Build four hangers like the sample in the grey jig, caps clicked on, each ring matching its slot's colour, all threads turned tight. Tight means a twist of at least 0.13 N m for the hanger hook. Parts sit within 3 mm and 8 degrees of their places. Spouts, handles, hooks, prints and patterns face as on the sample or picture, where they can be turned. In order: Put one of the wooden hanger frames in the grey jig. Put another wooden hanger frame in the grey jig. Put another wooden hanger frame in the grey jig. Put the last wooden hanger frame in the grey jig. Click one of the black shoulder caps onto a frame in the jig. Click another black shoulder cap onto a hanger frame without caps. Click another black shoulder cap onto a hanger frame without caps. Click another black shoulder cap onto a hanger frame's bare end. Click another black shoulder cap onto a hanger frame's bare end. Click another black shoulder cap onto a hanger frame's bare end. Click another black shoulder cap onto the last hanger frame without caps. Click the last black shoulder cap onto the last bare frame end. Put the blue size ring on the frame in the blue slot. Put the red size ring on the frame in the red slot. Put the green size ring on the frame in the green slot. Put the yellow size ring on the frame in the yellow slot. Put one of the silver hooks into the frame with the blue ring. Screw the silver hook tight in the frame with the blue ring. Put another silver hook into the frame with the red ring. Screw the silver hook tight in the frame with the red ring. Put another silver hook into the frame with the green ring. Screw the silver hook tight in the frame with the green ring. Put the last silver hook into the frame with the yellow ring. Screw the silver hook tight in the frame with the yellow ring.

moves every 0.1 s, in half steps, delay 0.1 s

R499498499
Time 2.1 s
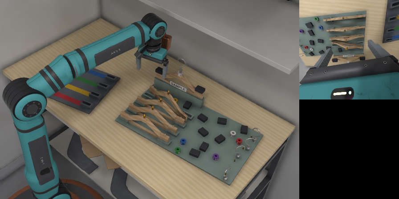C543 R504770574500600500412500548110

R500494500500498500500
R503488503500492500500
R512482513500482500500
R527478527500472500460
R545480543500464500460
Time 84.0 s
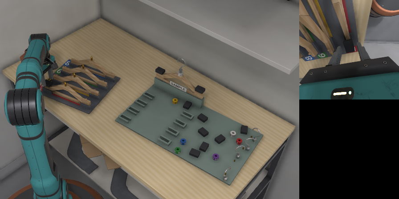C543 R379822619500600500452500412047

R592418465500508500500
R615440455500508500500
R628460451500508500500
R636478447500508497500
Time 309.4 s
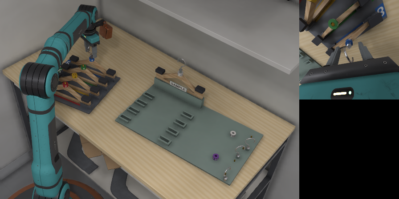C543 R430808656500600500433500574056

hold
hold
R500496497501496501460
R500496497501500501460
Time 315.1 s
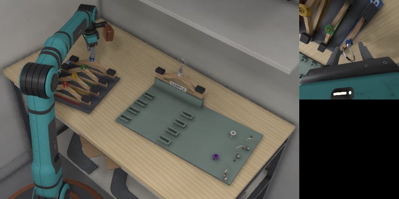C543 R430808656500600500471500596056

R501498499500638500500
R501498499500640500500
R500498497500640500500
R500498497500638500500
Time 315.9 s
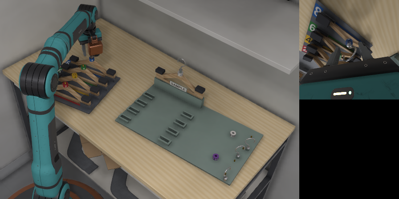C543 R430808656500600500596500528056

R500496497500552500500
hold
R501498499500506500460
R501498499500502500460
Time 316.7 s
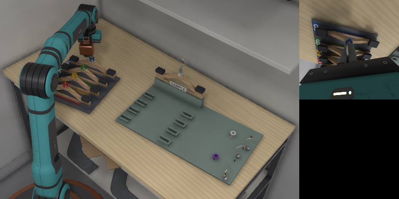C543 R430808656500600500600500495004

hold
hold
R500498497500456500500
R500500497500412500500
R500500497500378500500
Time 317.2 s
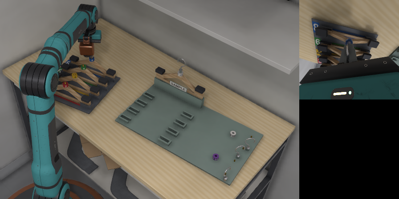C543 R430808656500600500600500500003

R499500499500366500500
R499500499500362500500
R499500499500362500500
R500500497500362500500
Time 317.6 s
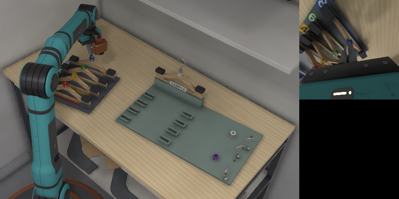C543 R430808656500600500575500566003

R500500497500360500500
R500500497500360500500
R500500497500360500500
R500500497500362500500
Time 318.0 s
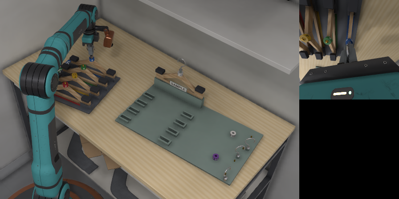C543 R430808656500600500506500600003

R500500497500362500500
R500500497500362500500
R499500499500360500500
R499500499500360500500
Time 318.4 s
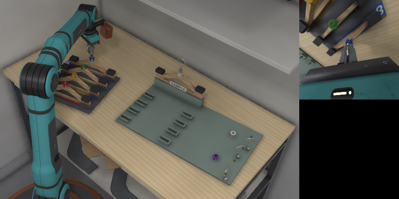C543 R430807656500600500433500574003

R499500499500360500500
R500500497500362500500
R500500497500362500500
R501500499500360500500
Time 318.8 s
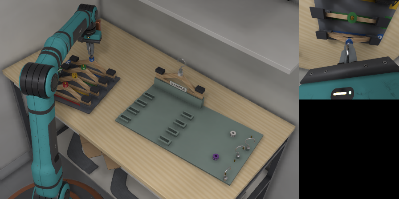C543 R430807656500600500400500505003

R501500499500360500500
R501500499500360500500
R500500497500362500500
R500500497500362500500
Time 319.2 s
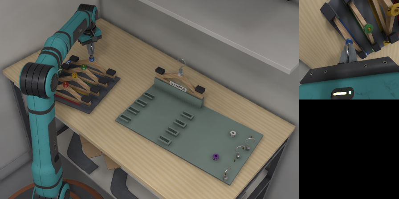C543 R430807656500600500427500432003

R500500497500362500500
R500500497500360500500
R500500497500360500500
R501500499500360500500
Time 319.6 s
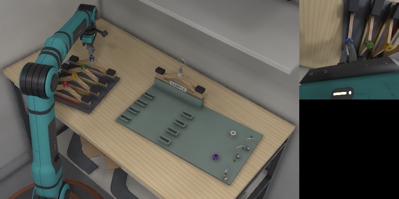C543 R430807656500600500496500400003

R501500499500362500500
R501500499500362500500
R500500497500368500540
R500500497500404500540
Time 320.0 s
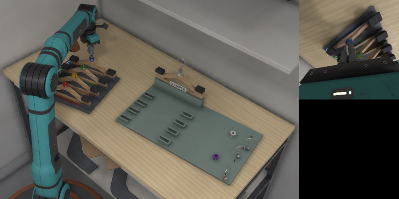C543 R430807656500600500569500427003

R500500497500446500540
R500500497500480500540
R500500497500494500540
R500500497500500500540
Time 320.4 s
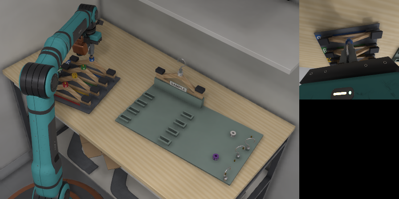C543 R430807656500600500592500462003

R500500497500502500540
R500498497500502500527
hold
hold
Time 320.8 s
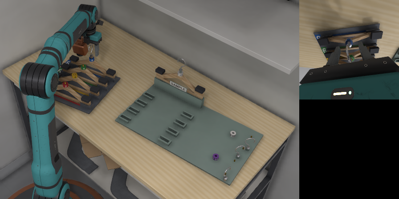C543 R430808656500600500592500462056

R500496500500506500500
R500496500500544500500
R500494497500586500500
R500496497500618500500
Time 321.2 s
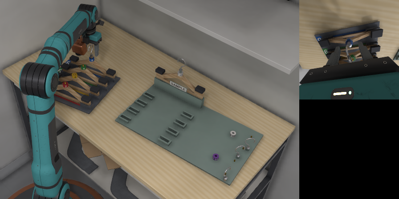C543 R430808656500600500587500451056

R500496497500632500500
R500496497500636500500
R500496497501638499500
R500496497501640499500
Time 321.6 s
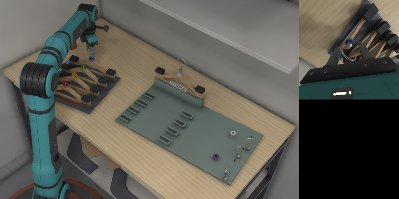C543 R430807656500600499531499405056

R500498497503640500500
R501498499501638501500
R501498499501638501500
R500498497500638500500
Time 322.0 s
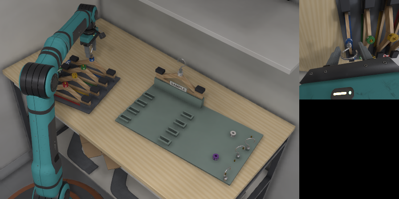C543 R430807656500600500454500411056

R500498497500638500500
R500498497501638499500
R500496497501640499500
R500496497501640499500
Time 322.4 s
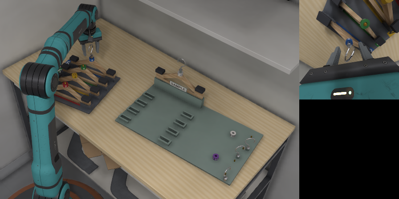C543 R430807656500600500405500470056

R500496497500638500500
R500498497501638501500
R500498497500638500500
R500498497500638500500
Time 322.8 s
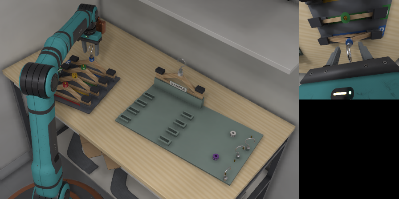C543 R430807656500600500412500547056

R499498499500638500500
R500498500501640499500
R499498499500640500500
R500496497500638500500
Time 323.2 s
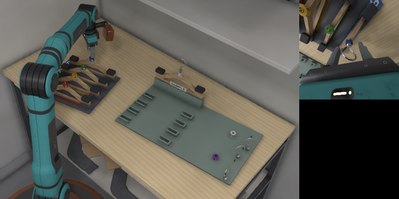C543 R430807656500600500471500596056

R500496497500638500500
R501496499500638500500
R501498499500638500500
R500498497500638500500
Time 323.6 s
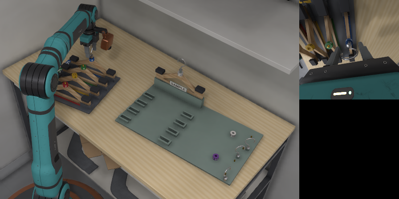C543 R430807656500600500548500588056

R500498497500640500500
R500498497500640500500
R500498497500632500500
R500498497500594500500
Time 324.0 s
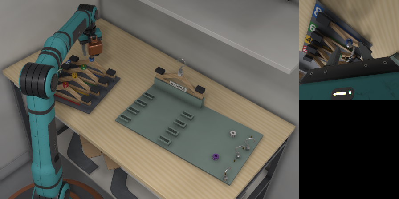C543 R430807656500600500596499527056

R500496497500552500500
hold
R501496499501506501460
R501498499501500501460
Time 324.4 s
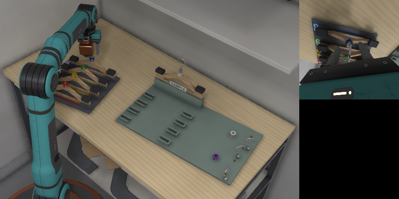C543 R430807656501600500600499496056

R501498499500500500460
R500498497500500500470
hold
hold
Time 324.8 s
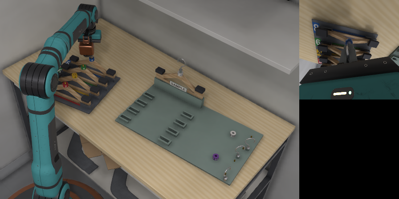C543 R430807656500600500600500495004

hold
hold
R500498497500456500500
R500500497500412500500
R500500497500378500500
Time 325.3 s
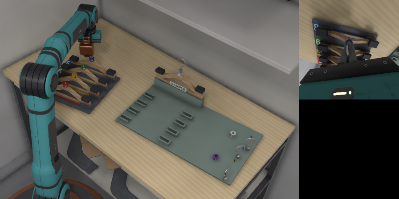C543 R430807656500600500600500500003

R500500497499366499500
R500500497499362499500
R500500497499360499500
R500500497500360500500
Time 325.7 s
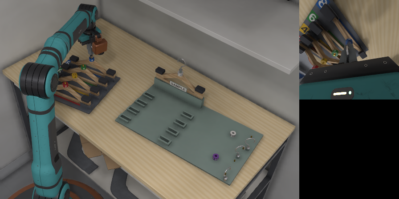C543 R430807656500600500575500566003

R500500497500362500500
R500500497501362499500
R500500497501362499500
R501500499501360499500
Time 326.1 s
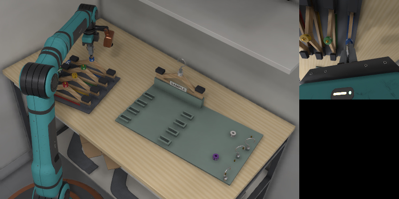C543 R430807656500600500506500600003

R500500500500360500500
R500500500500360500500
R500500500501362499500
R500500497501362499500
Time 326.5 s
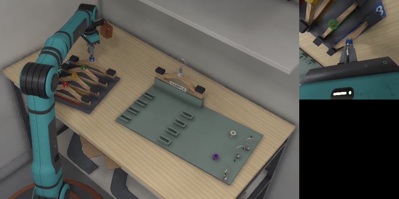C543 R430807656500600499433500574003

R500500497501362499500
R500500497500360500500
R500500497500360500500
R499500499500360500500
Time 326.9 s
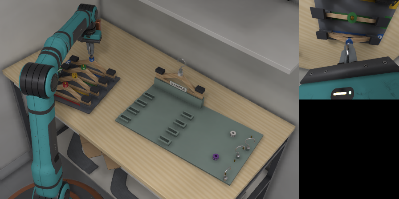C543 R430807656500600500400500505003

R499500499500362500500
R499500499500362500500
R501500499500360500500
R501500499500360500500
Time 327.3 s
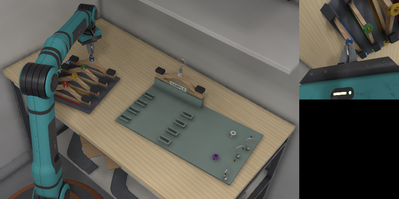C543 R430807656501600500426501432003

R500500497499360501500
R500500497499362501500
R500500497500362500500
R500500497500362500500
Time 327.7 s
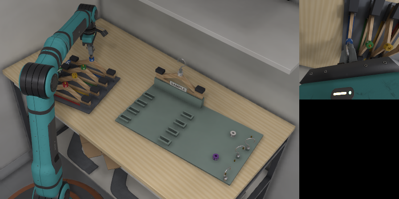C543 R430807656500600500497500400003

R500500497499360501500
R500500497499360501500
R500500497499368501540
R500500497500406500540
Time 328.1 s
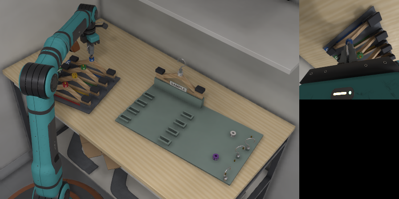C543 R430807656500600500569500427003

R500500497500448500540
R499496499500480500520
hold
hold
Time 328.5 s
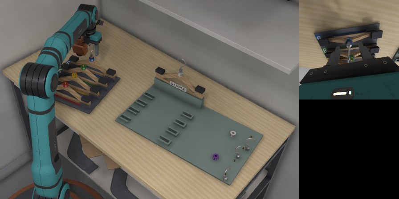C543 R430807656500600500592500461055

R501498499500508500500
R500498497500544500500
R500496497500586500500
R500496497500618500500
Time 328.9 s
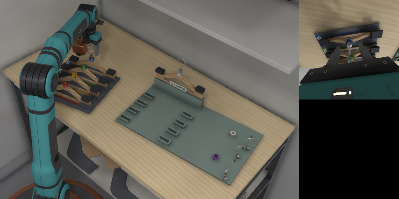C543 R430807656500600500590500456055

R500494497500632500500
R501496499500638500500
R501496499500638500500
R500498497500638500500
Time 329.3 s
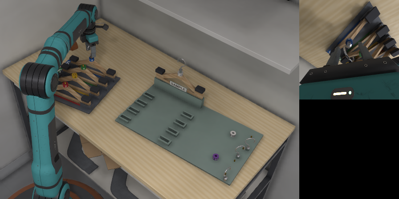C543 R430807656500600500540500408055

R500498497500638500500
R500498497501640499500
R500498497501640499500
R500498497503638500500
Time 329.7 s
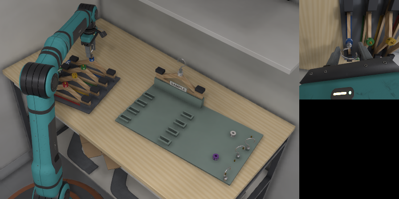C543 R430807656500600499463499407055

R500496497503638500500
R500496497501638501500
R500496497500638500500
R500498497500638500500
